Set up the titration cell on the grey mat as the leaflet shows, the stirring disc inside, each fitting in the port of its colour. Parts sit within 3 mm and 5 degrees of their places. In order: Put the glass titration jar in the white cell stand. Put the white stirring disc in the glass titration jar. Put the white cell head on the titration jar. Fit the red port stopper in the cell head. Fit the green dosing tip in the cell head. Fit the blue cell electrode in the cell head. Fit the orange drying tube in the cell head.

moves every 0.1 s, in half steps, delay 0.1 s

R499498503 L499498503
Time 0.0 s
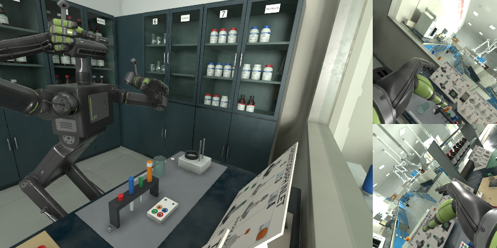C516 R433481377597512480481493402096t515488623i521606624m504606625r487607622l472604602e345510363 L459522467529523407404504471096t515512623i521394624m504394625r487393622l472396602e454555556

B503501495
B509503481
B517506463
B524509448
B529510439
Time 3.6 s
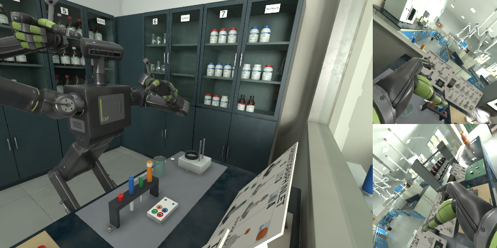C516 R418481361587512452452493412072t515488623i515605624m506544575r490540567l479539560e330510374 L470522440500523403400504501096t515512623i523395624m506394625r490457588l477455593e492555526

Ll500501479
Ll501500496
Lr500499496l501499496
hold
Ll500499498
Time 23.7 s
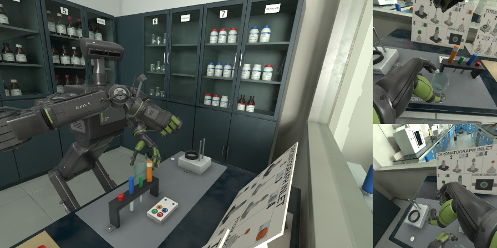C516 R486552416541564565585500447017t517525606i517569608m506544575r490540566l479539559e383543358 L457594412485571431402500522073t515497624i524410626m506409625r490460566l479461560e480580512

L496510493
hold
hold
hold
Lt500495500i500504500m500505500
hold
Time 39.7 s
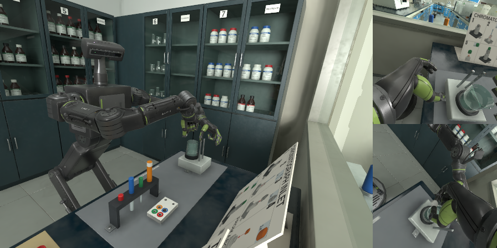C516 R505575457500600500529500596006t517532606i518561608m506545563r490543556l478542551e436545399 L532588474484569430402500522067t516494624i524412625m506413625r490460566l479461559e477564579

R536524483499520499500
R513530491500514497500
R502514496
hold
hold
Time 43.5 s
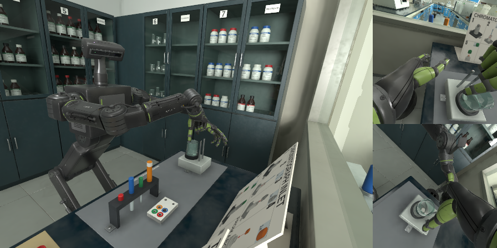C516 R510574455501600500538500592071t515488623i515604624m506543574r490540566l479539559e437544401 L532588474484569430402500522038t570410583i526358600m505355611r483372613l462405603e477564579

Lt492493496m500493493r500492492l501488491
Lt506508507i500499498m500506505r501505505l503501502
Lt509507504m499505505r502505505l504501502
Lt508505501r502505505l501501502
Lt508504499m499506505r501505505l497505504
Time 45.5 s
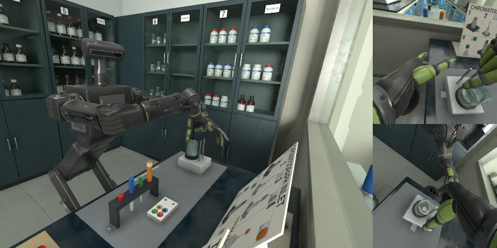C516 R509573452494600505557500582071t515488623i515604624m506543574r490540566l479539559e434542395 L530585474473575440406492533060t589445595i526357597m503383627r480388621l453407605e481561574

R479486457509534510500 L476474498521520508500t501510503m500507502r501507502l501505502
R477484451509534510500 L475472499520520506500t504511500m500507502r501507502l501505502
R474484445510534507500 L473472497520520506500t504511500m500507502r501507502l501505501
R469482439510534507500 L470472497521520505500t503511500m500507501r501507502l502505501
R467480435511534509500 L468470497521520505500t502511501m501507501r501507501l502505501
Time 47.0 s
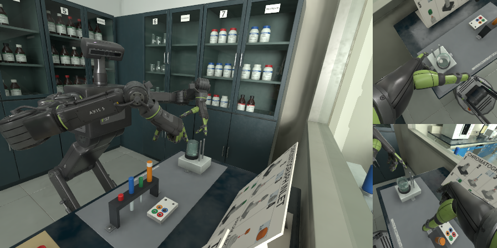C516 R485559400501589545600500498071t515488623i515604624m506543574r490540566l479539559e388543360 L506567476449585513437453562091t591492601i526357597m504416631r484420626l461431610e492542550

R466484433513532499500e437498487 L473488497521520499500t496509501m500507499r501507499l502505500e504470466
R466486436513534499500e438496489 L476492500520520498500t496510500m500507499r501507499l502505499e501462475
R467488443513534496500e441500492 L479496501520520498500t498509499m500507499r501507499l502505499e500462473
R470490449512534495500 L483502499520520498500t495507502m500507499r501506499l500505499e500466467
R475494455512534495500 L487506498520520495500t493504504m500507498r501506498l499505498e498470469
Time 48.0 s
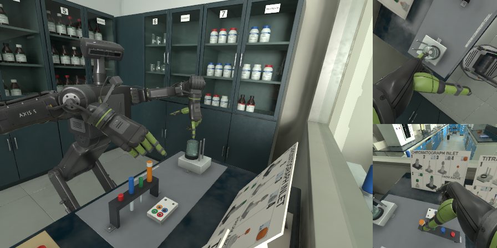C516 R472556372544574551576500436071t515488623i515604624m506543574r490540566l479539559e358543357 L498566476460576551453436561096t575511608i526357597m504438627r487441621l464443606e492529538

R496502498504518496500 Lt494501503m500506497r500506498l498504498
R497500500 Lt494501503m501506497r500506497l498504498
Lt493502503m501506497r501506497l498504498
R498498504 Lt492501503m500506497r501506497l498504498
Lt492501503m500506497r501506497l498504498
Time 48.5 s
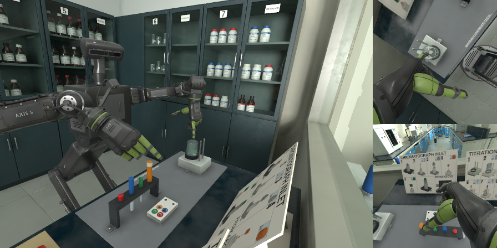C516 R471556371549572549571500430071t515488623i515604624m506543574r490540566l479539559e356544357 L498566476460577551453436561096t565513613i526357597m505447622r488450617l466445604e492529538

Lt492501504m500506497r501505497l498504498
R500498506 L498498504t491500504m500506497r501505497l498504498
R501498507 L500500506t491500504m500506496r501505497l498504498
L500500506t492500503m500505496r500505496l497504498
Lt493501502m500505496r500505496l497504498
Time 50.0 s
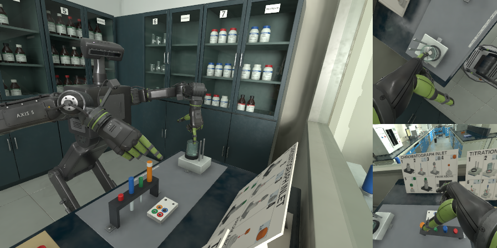C516 R472556372549572549571500430071t515488623i515604624m506543574r490540566l479539559e357544357 L500576475460576551454435561085t528514622i526357597m505470604r491471600l469447598e492532538

L503530497m500504495r501503495l497504497
L500516500t494499500m500503496r501503495
Lt495499500m500501497r500503495l497504497
Lm500500498r500503496
Lt499500500m500500498r500502497l497504497
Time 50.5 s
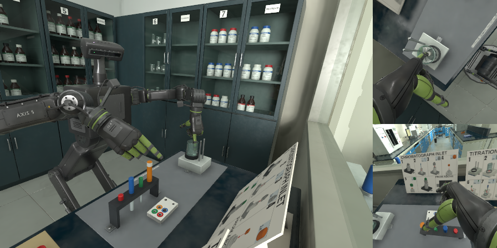C516 R471556372549572549571500430071t515488623i515604624m506543574r490540566l479539559e357544357 L501582474460576551454436561082t516512623i526357597m506474597r492477592l470447595e492534538

L500500503m500500498r500501497
L501504501t500501500m500500498r500500498l497503497
L501508501t499500500m500500498
L501510501m500500498r500500498l497503497
L501510501m500500498
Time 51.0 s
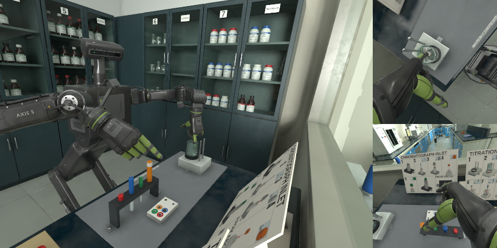C516 R471556372549572549571500430071t515488623i515604624m506543574r490540566l479539559e357544357 L501583474460577551453436561082t515513623i526357597m506474595r492478589l470447593e492535538

L499508501m500500498l497503497
L499506501m500500498r500500498
L500504503m500500498l497503497
L500504503m500500498
L500504503m500500498r500500498l498503497
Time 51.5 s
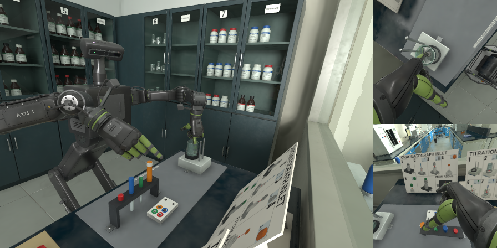C516 R471556372549572549571500430071t515488623i515604624m506543574r490540566l479539559e357544357 L502586474460576551454436561082t515512623i526357597m506474591r492478586l470447589e493536538

L500504503m500500498
L498504504m500500498l498503497
L498498504m500500498r500499498
Lm500500498l498503497
Lm500500498
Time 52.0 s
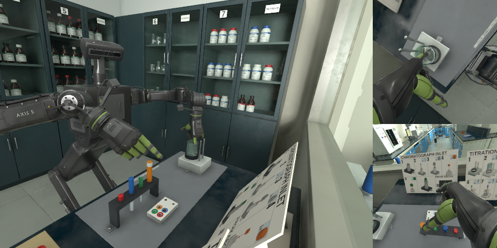C516 R471556372549572549571500430071t515488623i515604624m506543574r490540566l479539559e357544357 L502586474460577550453436561082t515512623i526357597m506474588r492477583l470447587e493536538

L499498501m500500498r500500498l498503497
Lr500500498
Lm500499498l498503497
Lr500499498
L494500503501502499500m500499498l498503497
L490500504m500500498r500499498
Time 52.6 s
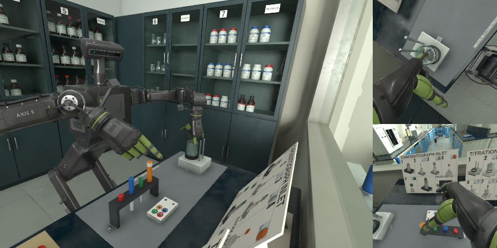C516 R471556372549572549571500430071t515488623i515604624m506543574r490540566l479539559e357544357 L501586474461577551453436561083t515512623i526357597m506473585r492476579l471447583e493536538

L488500505500500500500m500500498r500500498l498503497
L488498505m500500498r500500498
L488498505m500499498r500500498l498502497
L488498505r500499498
Lm500499498l498502497
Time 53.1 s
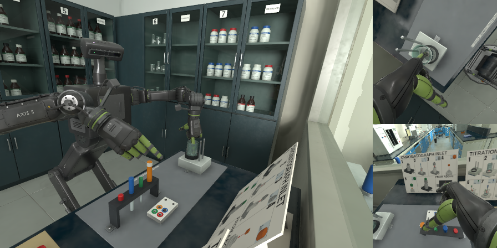C516 R471556372549572549571500430071t515488623i515604624m506543574r490540566l479539559e357544357 L499586474461577551453436561083t515512623i526356596m506472582r492476577l471447580e493536539

L497496503m500499498r500499498
L500486503l498502497
L498476504m500499498r500499498
L497462506m500499498r500499498l498502497
L495452507l498502497
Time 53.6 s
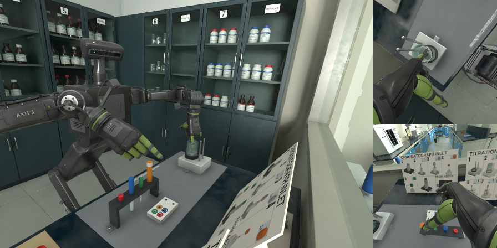C516 R471556372549572549571500430071t515488623i515604624m506543574r490540566l479539559e357544357 L498583474461577551453436561084t515512623i526357597m506471579r492474574l471446577e492534539

L497446508m500499498r500499498
L497446508m500499498l498502497
L497448508r500499498
L497446508m500499498l498502497e494468497
L497446506m500499498r500499498e490456498
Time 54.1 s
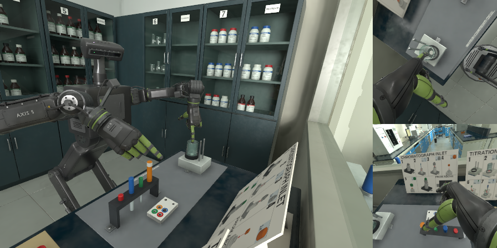C516 R471556372549572549571500430071t515488623i515604624m506543574r490540566l479539559e357544357 L498569476461577551453436561084t515512623i526357597m506470576r492473571l471445574e491528539

L498452504l498502498e490458495
L500472503m500499498r500499498l498502498e493476495
L500490503e497492497
Lm500499498r499499498l498502499e500502497
hold
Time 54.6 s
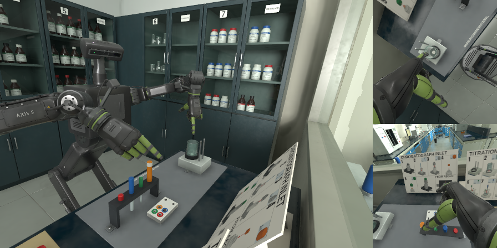C516 R471556372549572549571500430071t515488623i515604624m506543574r490540566l479539559e357544357 L498561476461577551453436561085t515512623i526357597m506468573r492472569l471444572e490522539

Lm500499498
Lr500499499l498502499
Ri501502499m500500505 Lm500499498r500499499
Ri504502500m499504522 Lm500499499r500499499
Ri507502500m499527544 Lm500499499r500499498l498502500
Rm500550544 Lm500499499
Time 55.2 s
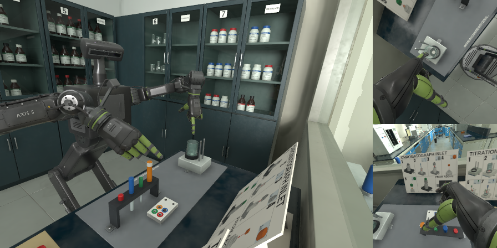C516 R471556372549572549571500430077t515488623i521604625m505555608r490540566l479539559e357544357 L498561476461577551453436561086t515512623i526357597m506466570r491470566l470444572e490522539

Ri505502499m501558528 Lm500499499r500499498
Lm500499499r500499499
Rm501519500 Lm500499499r500499499l498502499
Lm500499499r500499499
Li501501501m500499499r500499499
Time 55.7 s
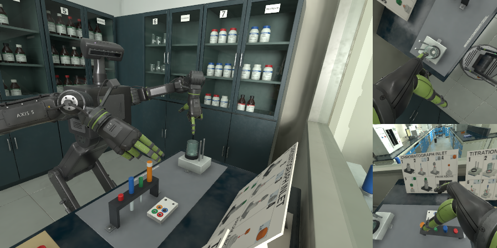C516 R471556372549572549571500430096t515488623i524602626m506605625r490540566l479539559e357544357 L498561476461576551453436561087t515512623i526357597m506465568r491468564l470444572e490522539

Rm500501500 Li500506507m500500505
Li499516516m499495526r500498500l499503499
Li498525521m500465552r500496502l503507497
Li498531521m501443550r499494503l507513492
Li498523513m501437531r499494503l508515489
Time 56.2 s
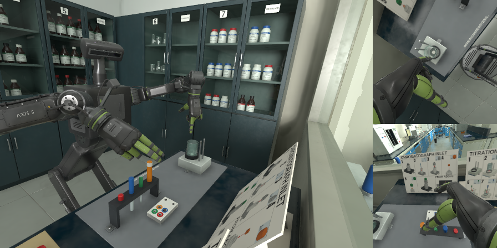C516 R471556372549572549571500430096t515488623i524602626m506606625r490540566l479539559e357544357 L498561476461576551453436561088t515512623i525381618m505437618r491464565l474450570e490522539

Li499513506m501458507r500498501l505511490
Lm500479500r500498500l502504496
Lr500499500l501502498
R500498503499496501500 L500498503497498500500m500497500
R501498501494484505500 L504500504487488501500
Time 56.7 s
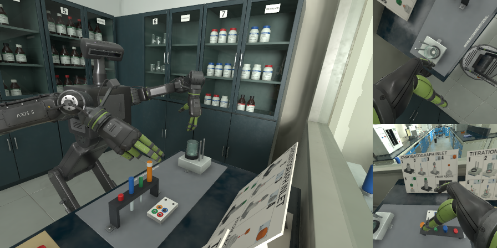C516 R471557372547573550573500432096t515488623i524602626m506606625r490540566l479539559e357544357 L498561476460577549452437561096t515512623i524394624m506394626r490460566l479461560e490522539

R503498503491472508500 L510502507479478503500
R507500505488466508500 L518506508474474505500l500500499
R508502506487466507500 L524510508473474503500
R510506505487466507500 L529514505472474502500
R508510503487466507500 L532518506473474500500
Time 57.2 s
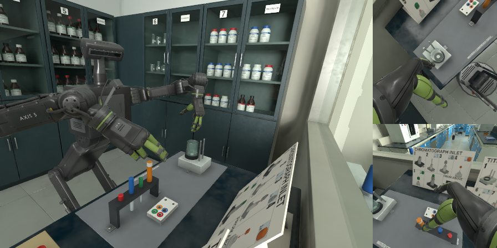C516 R473558372527581553589500455096t515488623i524602626m506606625r490540566l479539559e365544357 L503564476450584521440449562096t515512623i524394624m506394625r490460566l479461560e490528551

R510512505488468505500 L537522504473476500500
R511514503487468504500 L539524504472476499500
R513516505484466504500 L542526505473474497500
R511518506484466504500 L544528506473474497500
R513522505486466502500 L544530506475474496500
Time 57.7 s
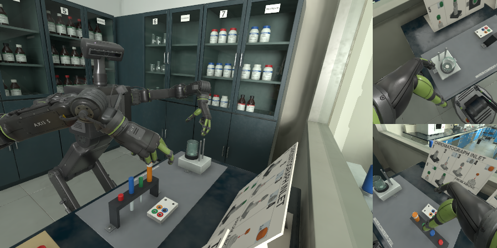C516 R475563373507588547599500485096t515488623i524602626m506606625r490540566l479539559e376545357 L514571475450586488426465557096t515512623i524394624m506394625r490460566l479461560e488537563

R513524505486466499500e541500506 L542530505473474495500e487526536
R514524506486468499500 L541532503472474493500e487526533
R513526505486468499500 L537532504473474492500e484526536
R512530508485466498500 L534532504475474493500
R511530506485466498500 L530530503473474492500
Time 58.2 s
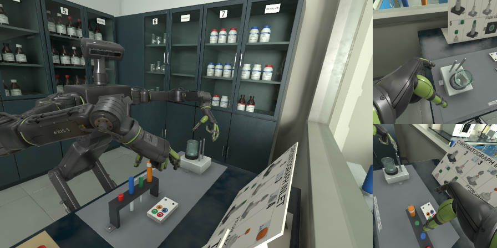C516 R479572374493594534598500520096t515488623i524602626m506606625r490540566l479539559e386546359 L527581475463580453411484542096t515512623i524394624m506394625r490460566l479461560e484544572

R511534506486466497500 L525532504475472490500
R511534506486468494500 L520528504476474489500
R510536505486468494500 L511526503476474489500
R508536503486466494500 L504522504478476491500
R510538505488466492500 L497512503486486494500
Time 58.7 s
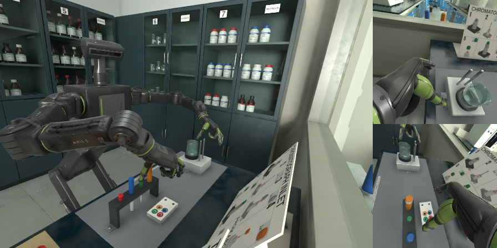C516 R482582374490597520588500547096t515488623i524602626m506606625r490540566l479539559e394550362 L532587475483571432403498523096t515512623i524394624m506394625r490460566l479461560e479550580

R510540505488468492500 L497502500
R506542503488466492500
R503542503489466491500
R503542503491468490500
R501544504491468490500
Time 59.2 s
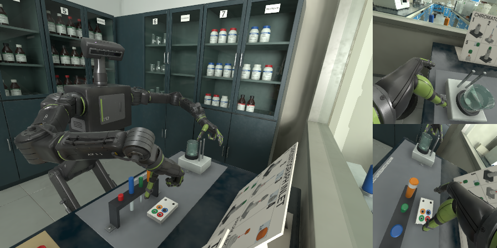C516 R484594374494600507569500572096t515488623i524602626m506606625r490540566l479539559e400555365 L532588474485570430402500521096t515512623i524394624m506394625r490460566l479461560e478550580

R498544504491466487500
R497540503492470488500
R497522500495484494500
Re506496500
hold
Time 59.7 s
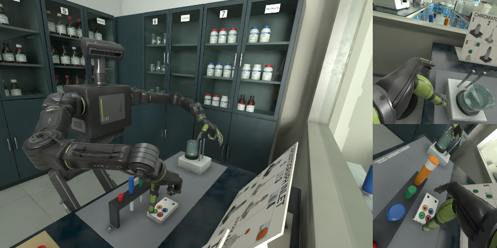C516 R485602375500600500553500585096t515488623i524602626m506606625r490540566l479539559e402558366 L532588474484570430402500521096t515512623i524394624m506394625r490460566l479461560e478551580

R499496501
hold
hold
R497498497
R497500497 L497498497
hold
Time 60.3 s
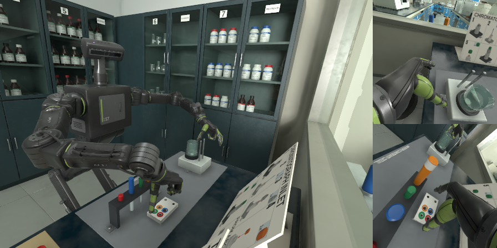C516 R485602374500600500554500584096t515488623i524602626m506606625r490540566l479539559e402558366 L532588474485570430402500521096t515512623i524394624m506394625r490460566l479461560e478551580

hold
R497500500
R497514500
R496528498
R496534498
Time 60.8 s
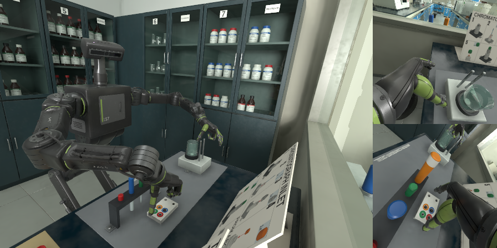C516 R484606374500600500554500584096t515488623i524602626m506606625r490540566l479539559e401559366 L532588474484570430402500521096t515512623i524394624m506394625r490460566l479461560e479551580

R499530499
R497518500
hold
Ri500505498
hold
Rt500504501i500503499m500495500
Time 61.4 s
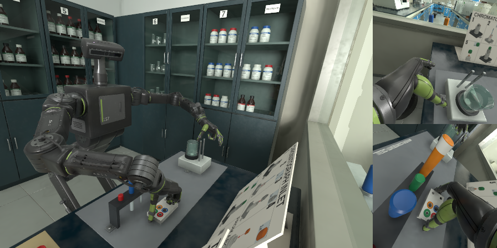C516 R484610374500600500554500584096t515488623i523603625m506606625r490540566l479539559e401561367 L532588474484570430402500521096t515512623i524394624m506394625r490460566l479461560e479551580

Ri500502499
Rt500504501i500501500m500495500
R499498501t500507500m500495500
Rt500506500m500495500
Rt500501500m500495500
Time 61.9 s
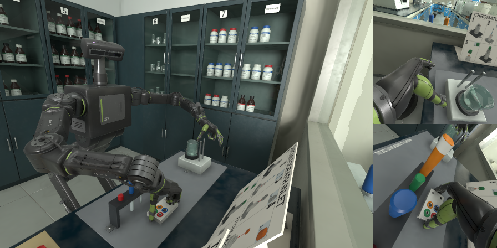C516 R484610374500600500554500584092t515495624i523604625m506600625r490540566l479539559e401561367 L532588474484570430402500521096t515512623i524394624m506394625r490460566l479461560e479551580

Rt500503501i500498500m500497500
Rt500510502i500495501m500495500r500500498l500500498
Rt500517503i500493502m500493501r500500497l501500497
Rm500492501
Rt500516502i500493502m500490501r500500497l501501497
